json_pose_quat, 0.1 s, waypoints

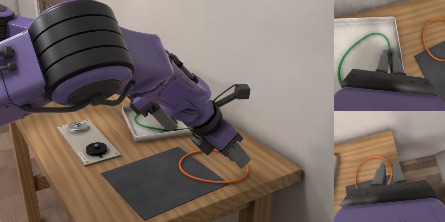R 684 -185 64, 62 -3 -79, -5 -100 0, 22. L 679 82 23, 53 -31 -79, -50 -86 1, 13. Camera 189 -762 522, 45 79 -43, 87 -50 -1
{"right": {"position": [0.684, -0.185, 0.064], "rotation": [0.006, 0.945, -0.023, 0.327], "gripper": 0.022}, "left": {"position": [0.679, 0.082, 0.023], "rotation": [0.088, 0.913, -0.245, 0.315], "gripper": 0.013}}

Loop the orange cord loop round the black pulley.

{"right": {"rotation": [0.007, 0.945, -0.018, 0.326]}, "left": {"position": [0.679, 0.082, 0.043], "rotation": [0.090, 0.910, -0.249, 0.318]}}
